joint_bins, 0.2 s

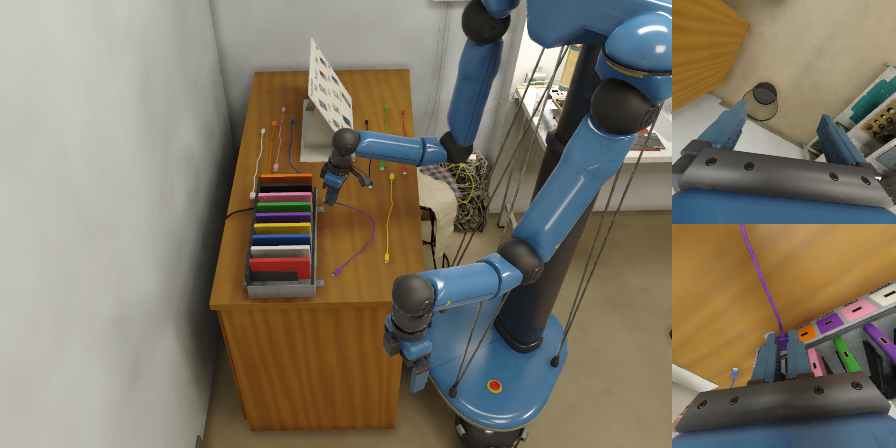R joints 16 -2 108 -7 -96 28, 439 -344 836, 14 -16 -98, 71 70 -1, 15. L joints 10 25 90 0 -115 -10, 565 297 928, 0 0 -100, 0 100 0, 94. Torso joints 699. Base. Camera 945 822 1915, -30 -67 -68, -91 42 -1

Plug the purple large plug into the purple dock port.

119 129 133 133 127 108 0 128 128 128 128 128 128 255 128 128 128 128
